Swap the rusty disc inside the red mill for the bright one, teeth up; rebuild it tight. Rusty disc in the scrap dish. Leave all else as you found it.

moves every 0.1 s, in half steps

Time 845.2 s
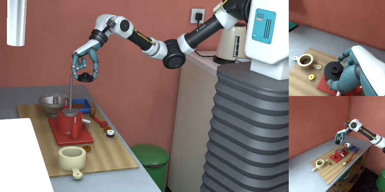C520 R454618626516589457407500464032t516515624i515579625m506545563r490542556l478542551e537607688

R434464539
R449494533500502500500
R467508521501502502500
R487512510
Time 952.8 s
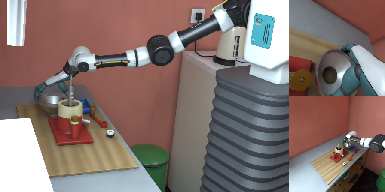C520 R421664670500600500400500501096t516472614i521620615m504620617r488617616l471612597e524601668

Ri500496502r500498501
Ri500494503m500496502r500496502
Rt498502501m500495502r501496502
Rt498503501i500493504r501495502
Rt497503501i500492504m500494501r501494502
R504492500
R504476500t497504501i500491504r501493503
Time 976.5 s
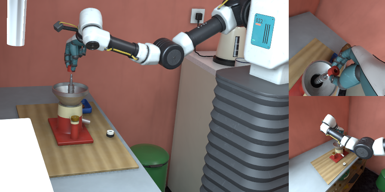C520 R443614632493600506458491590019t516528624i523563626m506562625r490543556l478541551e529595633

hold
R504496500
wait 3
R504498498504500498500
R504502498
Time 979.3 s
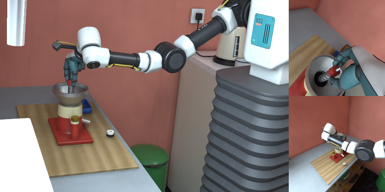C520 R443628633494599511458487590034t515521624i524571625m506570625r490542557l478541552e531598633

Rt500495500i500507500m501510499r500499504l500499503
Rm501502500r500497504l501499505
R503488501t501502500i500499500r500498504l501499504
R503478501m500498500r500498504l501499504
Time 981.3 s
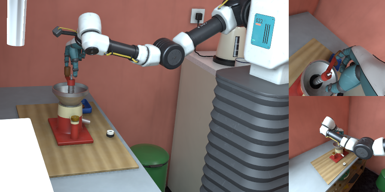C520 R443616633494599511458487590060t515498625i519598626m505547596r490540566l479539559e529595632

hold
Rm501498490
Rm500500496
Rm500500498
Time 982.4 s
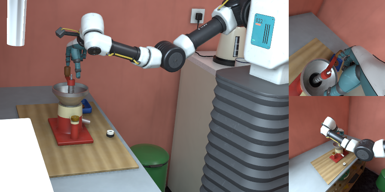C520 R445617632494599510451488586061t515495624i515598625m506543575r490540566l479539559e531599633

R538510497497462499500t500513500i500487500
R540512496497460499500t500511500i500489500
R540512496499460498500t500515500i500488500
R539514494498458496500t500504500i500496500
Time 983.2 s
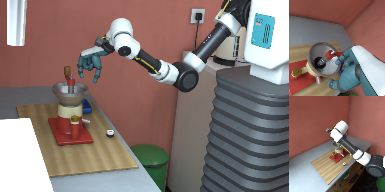C520 R459623631493600504412492547027t515517625i515575625m506543574r490541566l479539559e547620644

R538514497498458496500t501507499i501494499m500500499r500499500
R537512495498460496500t500503500i500499500m500500501
R537514495498460496500t500506499i500493499m500500499r500500499
R537516495498460496500t499498500i499502500m500500501r500501500
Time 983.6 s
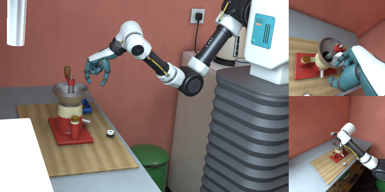C520 R467627630495600501402495520020t515522624i516571625m506543574r490540566l479539559e552625651

R537516495499458498500t500498500
R537516495499458498500r500500501
R535516496500460496500
R533520497500460496500
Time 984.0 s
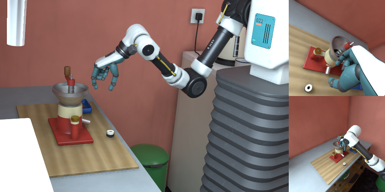C520 R473631629497600500400497492023t515520624i515573625m506543574r490540566l479539559e557629661

R533526495500460496500
R533548495501462497500
R529570496501466497500
R523592497501472497500
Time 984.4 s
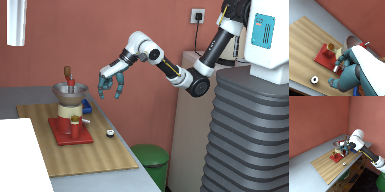C520 R479640629499600500406499466023t515520624i515573625m506543574r490540566l479539559e563632671

R514604498499482498500
R510604498500490500500
R506592499
R504566498500498500500
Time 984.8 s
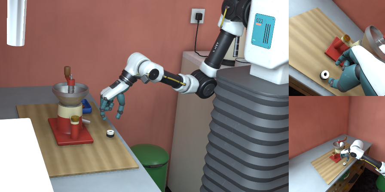C520 R481661629500600501410500457023t515520624i515573625m506543574r490540566l479539559e571634675

R502542499
R501518497
hold
hold
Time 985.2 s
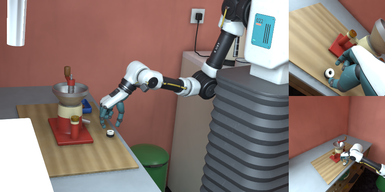C520 R482667629500600500410500457023t515520624i515573625m506543574r490540566l479539559e573635674

R502496499
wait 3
R499498498
hold
hold
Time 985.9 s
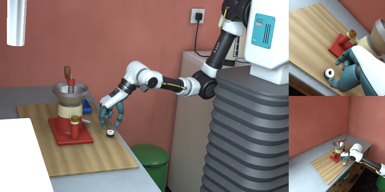C520 R481667629500600500410501457023t515520624i515573625m506543574r490540566l479539559e572635674

hold
R502508499498500501500
R504522498
R504528498
R504524498
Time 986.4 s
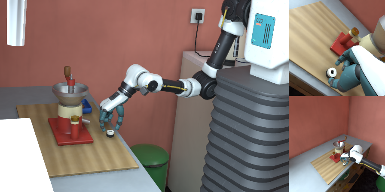C520 R481671628500600500410500457023t515520624i515573625m506543574r490540566l479539559e574635674

R502514499501500502500
hold
hold
Rt500506500i500495500
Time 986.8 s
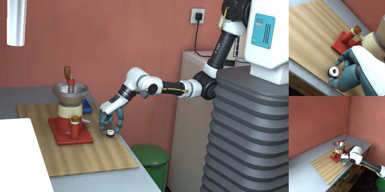C520 R481673628499600500410499457023t515520624i515573625m506543574r490540566l479539559e574635674

Rt500512500i500489500
Rt500512500
Rt500501500i500499500
Rt500504499i501496499m500500498r500500498l500500499
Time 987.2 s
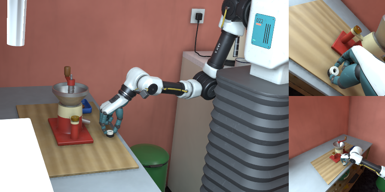C520 R481673628499600500410499457011t515528624i515566625m506543574r490540566l479539559e574635674

Rt501508497i502491497m500500497r500500497l501500497
hold
Rt501509498m500500497r500500497l501501497
Rm500500497r500500497l501500497
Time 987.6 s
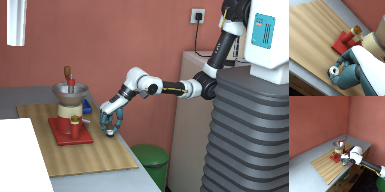C520 R481673628499600500410499457009t515530624i516564625m506544571r490540562l479539556e574635674

Rm500500497
Rm500500497r500500497l500500498
hold
R502488499m500500497r500501497l500501498
R502476499
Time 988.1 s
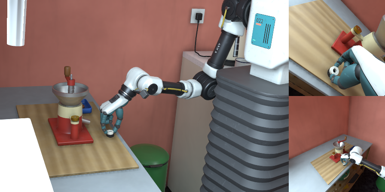C520 R482672629499600500410499457009t515530624i516564625m506544567r490540559l479540553e574635674

R499450498m500500497
R497422499500502500500m500500497r499501498l500501499
R491402499
R486392502500504500500
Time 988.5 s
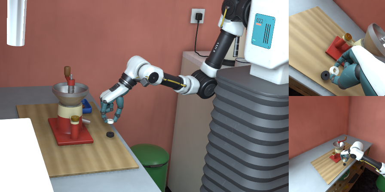C520 R481659629499600500409499458009t515530624i516564625m506544563r490541557l479541552e570634675

R477388501500508500500m500501499r500502499l500501499
R467390503500510500500
R454396504500514500500
R441400506500516500500
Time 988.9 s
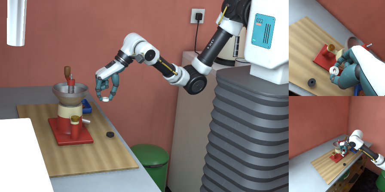C520 R474638630499600500407499464010t515530624i516564625m506545562r490543556l478542551e557629673

R435406506499520498500
R429412507500520500500
R425418508500522500500
R421426510503522501500
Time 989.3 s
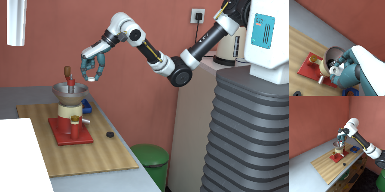C520 R459620631500600499403500477010t515530624i516564625m506545562r490543556l478542551e541619665

R421446510503520501500
R427472507501516502500
R444498507498512501500
R467514505501508502500
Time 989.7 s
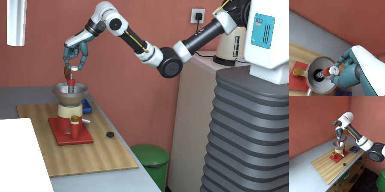C520 R444614632500600499401500489010t515530624i516565625m506545562r490543556l478542551e531609659

R488516503
hold
hold
hold
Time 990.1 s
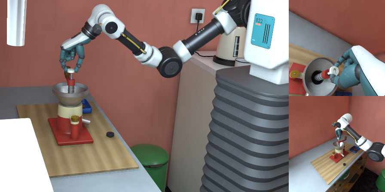C520 R442617633500600500400500491010t515530624i516564625m506545562r490543556l478542551e531610658

hold
R504502500
R504506500497500499500
R504512500
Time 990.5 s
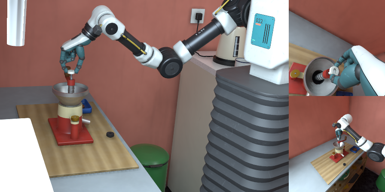C520 R443618633500600499400500491010t515530624i516564625m506545562r490543556l478542551e532610659

R504514500
R504518500
R502518499
R502516499
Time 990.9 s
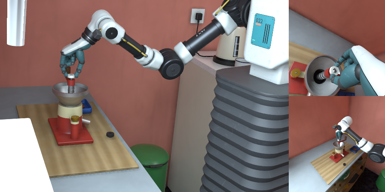C520 R443622633500600499400500490010t515530624i516565625m506545562r490543556l478542551e533612660

R504512498
R504506498
R504504498
R502500499
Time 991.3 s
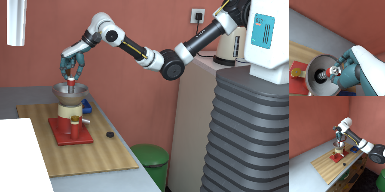C520 R443624633500600499400500491009t515530624i516564625m506545562r490543556l478542551e534612660

Rt502509498
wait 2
Rt501504499i500496499
Rt499500500i500501500
Rt500498500i500502500
Rt500496500i500504500
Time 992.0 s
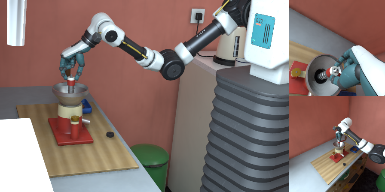C520 R443624633500600499400500490012t515528624i516566625m506545562r490543556l478542551e534612660

Rt500492500i500507500m500499503r500499502l500499501
Rm500499507r500497503l501497503
Rm500498507r500498506l500499504
Ri499501501m500500506r500499504l500499503
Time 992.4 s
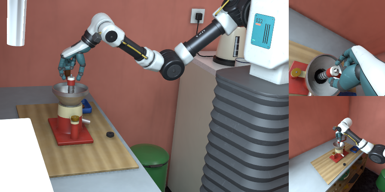C520 R443624633500600499400500490022t515521624i516573625m506543569r490540560l478540554e534613660

R504488500i499501501m500500505l500499506
R504474500m500501504r500500502
R506464493501498502500t500498500i500502500r500500502
R511464484501494502500r500500502
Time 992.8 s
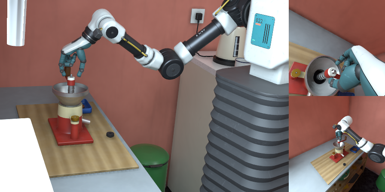C520 R443620632499600499401499490024t515520624i515574626m506544574r490540563l478539559e533612659

R524476470500488500500m500500501r500500502
R539492459500480500500r500500502
R557514460502472499500r500500502
R573532473502464499500
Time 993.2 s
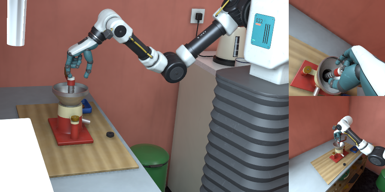C520 R452620625500600500403500474025t515519624i515575626m506543574r490540565l478539559e536614657

R585544490500462500500
R589552503499462498500
R589558510499464498500
R584566514500466500500
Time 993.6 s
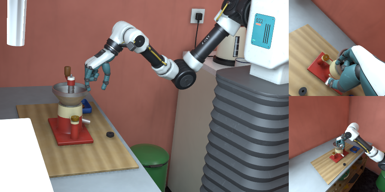C520 R469632626500600500413500451025t515519624i515575626m506543574r490540566l478539559e547624669

R575578512500470500500
R559588510499476498500
R542596506499482498500
R530602504500488500500
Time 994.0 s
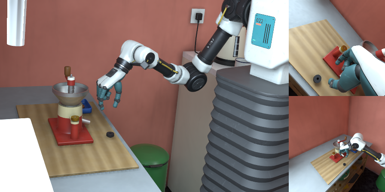C520 R479650628500600500422500437025t515519624i515575626m506543574r490540566l478539559e560629681

R520598502500492500500
R513590501
R507570501
R502546499
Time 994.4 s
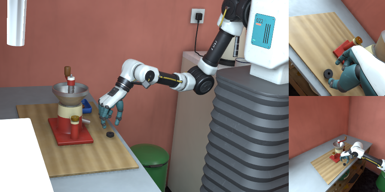C520 R482667629500600500424500435025t515519624i515575626m506543574r490540566l478539559e568632681

R502526499
hold
hold
hold
R502508499498498501500
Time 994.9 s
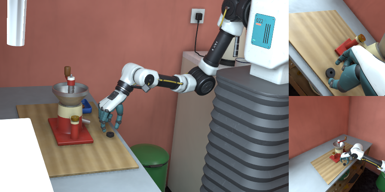C520 R482670629500600500423500436025t515519624i515575626m506543574r490540566l478539559e569633681

R502522499
R502528499
R502524499
R502512499
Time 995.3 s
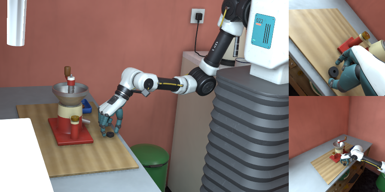C520 R482675629500600499424499435025t515519624i515575626m506543574r490540566l478539559e570633681

hold
hold
Rt500506500i500494500
Rt500512500i500487500
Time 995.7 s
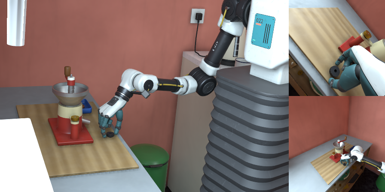C520 R482676629500600499424499435021t515522624i515572626m506543574r490540566l478539559e571633681

hold
Rt500502500i500496499
Rt501506498i501493497m500500498r500500499l501501499
Rt501512497i502488496m500500497r500500497l501501497
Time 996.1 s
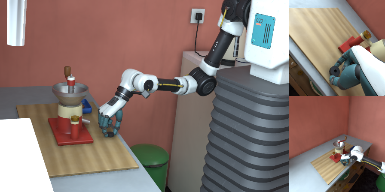C520 R482676629500600499424499435012t515527624i515565625m506544573r490540565l479539559e571633681

Rt502514496i502488496
Rt501514496i502488497m500500497r500500497
Rm500500497r500500497l500500498
Rm500500497l500500498
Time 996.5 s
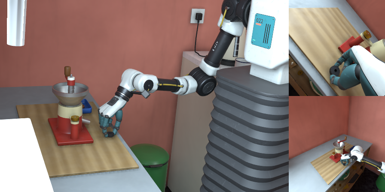C520 R482676629500600499424499435011t515529624i515565625m507544569r490540561l479540556e571633681

Ri502486496m500500497r500500497l500501498
Rt502512497m500500497r500500497l501501498
R501490497
R501476497m500500497r500501498l500501498
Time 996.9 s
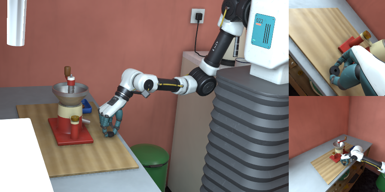C520 R482675629500600499424499435011t515528624i516565625m507544566r490540558l479541553e571633681

R497450499
R494420501
R487400501500498500500m500501498r499501499l500501499
R477388503502496499500
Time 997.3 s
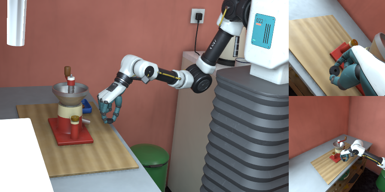C520 R480659629500600499425499434011t515528624i516565625m507544563r490542557l478542552e566631683

R468388503502496499500
R461390501500494500500r500501499
R456394504500494500500
R450394504500494500500
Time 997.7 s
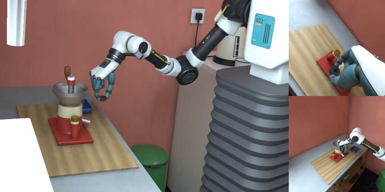C520 R471638630500600500427499432012t515528624i516565625m507545563r490543556l478542551e552624685

R446398506500494500500
R440402506500494500500
R431408506500494500500
R423414507500494500500
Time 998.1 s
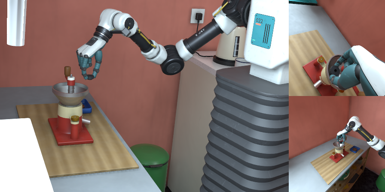C520 R458619631500600499430500428012t515528624i516565625m507545563r490543556l478542551e536613681

R423428507500494500500
R427442507
R443466505501496502500
R465488504
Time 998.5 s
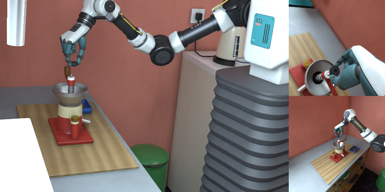C520 R444610632501600500433500426012t515528624i516565625m507545563r490543556l478542551e525602672

R484500503
hold
hold
hold
hold
